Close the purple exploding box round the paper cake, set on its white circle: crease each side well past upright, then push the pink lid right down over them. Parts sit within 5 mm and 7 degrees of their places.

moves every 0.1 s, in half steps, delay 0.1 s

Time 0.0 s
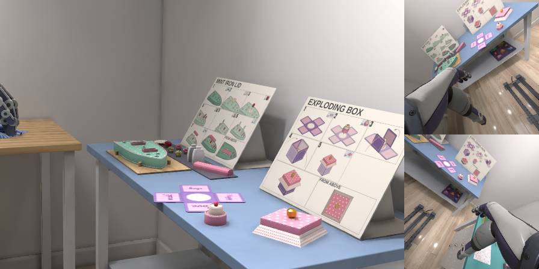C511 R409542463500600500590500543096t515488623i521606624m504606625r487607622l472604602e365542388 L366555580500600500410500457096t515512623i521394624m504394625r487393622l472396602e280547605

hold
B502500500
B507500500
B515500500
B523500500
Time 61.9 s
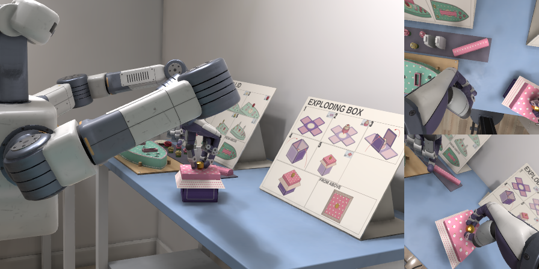C511 R501587605500600500576500565017t515529625i523559625m506561626r490543556l478542551e503528508 L486583651484565425470425441000t521456581i518453624m506456574r490460566l478462559e404550674

R495426485t500492499i500512500m500510499r500500504l501497503
R490418463t500496500i500508500m500507500r500499504l501498505
R482430438t500500501r500497504e488464439
R478448418t500502501m500500501r500498504l500500502e491470422
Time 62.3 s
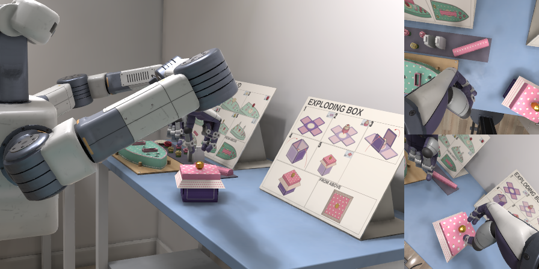C511 R500574602500600500576500565035t515521624i523570625m506571625r490543559l479539553e501523504 L486583651484564425470425441000t521456581i518453624m506456574r490460566l478462559e404550674

R475460411m500499500r500499504l500501503
R476468415r500500504
R478474429r500500502l500500503
R485482446r500500502
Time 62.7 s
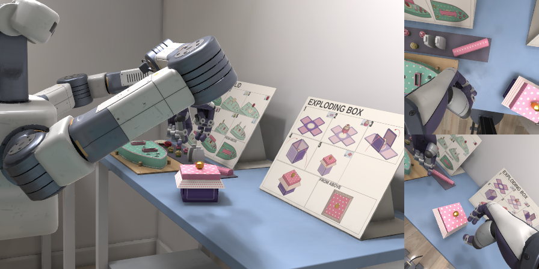C511 R496565585500600501576499565033t515523625i523571625m506571625r490540564l478540557e500518488 L486583651484564425470425441000t521456581i518453624m506456574r490460566l478462559e404550674

R489486461
R494492475
Rl501500501
hold
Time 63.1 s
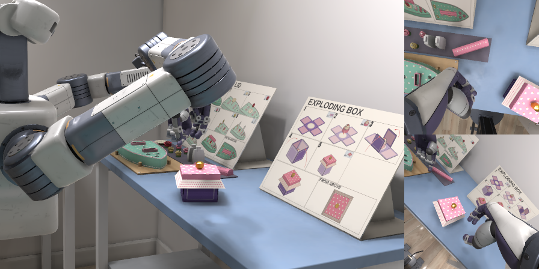C511 R493562576500600501576500565033t515523625i523571625m506571625r490540566l478539559e499518480 L486583651484564425470425441000t521456581i518453624m506456574r490460566l478462559e404550674

hold
hold
hold
hold
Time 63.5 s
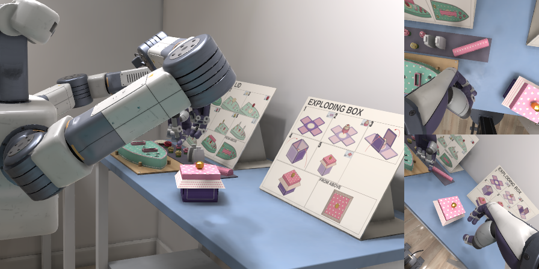C511 R493562576500600500576500565033t515523625i523571625m506571625r490540566l479539560e498518479 L486583651484564425470425441000t521456581i518453624m506456574r490460566l478462559e404550674

R500500500
hold
hold
hold
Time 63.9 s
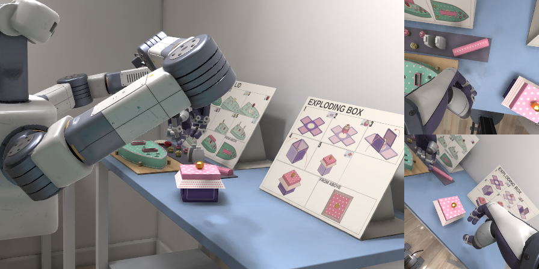C511 R493562576500600500576500565033t515523625i523571625m506571625r490540566l479539560e499518479 L486583651484565425470425441000t521456581i518453624m506456574r490460566l478462559e404550674

hold
hold
hold
hold
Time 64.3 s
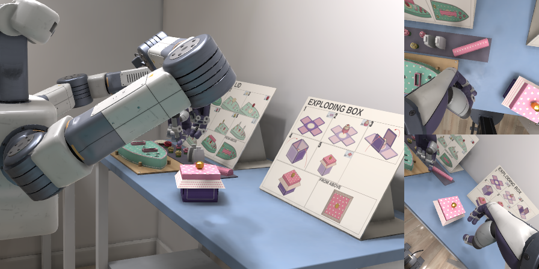C511 R493562576500600500576500565033t515523625i523571625m506571625r490540566l479539560e499518479 L486583651484565425470425441000t521456581i518453624m506456574r490460566l478462559e404550674

done
